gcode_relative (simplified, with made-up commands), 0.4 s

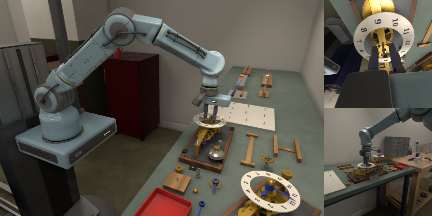R 633 198 107, 1 -1 -100, 100 -2 1, 23. Base. Camera 781 -530 461, -39 83 -41, 91 42 0

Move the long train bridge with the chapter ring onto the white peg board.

G91 G1 X2.4 Y0.2 Z-20.7 A0.0 B0.0 C0.0 S22.0
